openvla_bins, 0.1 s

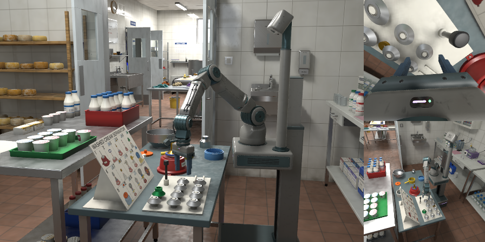R 6 227 1655, 0 98 18, -62 -14 77, 74. Base. Camera 609, 0 -98 -18

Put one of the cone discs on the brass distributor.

128 136 129 128 128 128 172 128 128 128
